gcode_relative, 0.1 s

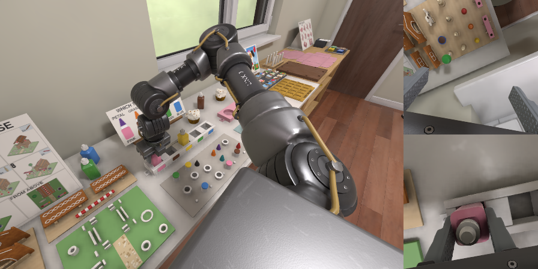R 511 -291 55, 30 -2 -96, -9 -100 0, 39. L 421 321 332, 0 0 -100, -72 69 1, 110. Base. Camera 101 -66 554, 45 -59 -67, -79 -61 0

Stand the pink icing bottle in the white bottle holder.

T1 G91 G1 X0.0 Y0.0 Z0.0 A0.0 B0.0 C0.0 S50.5
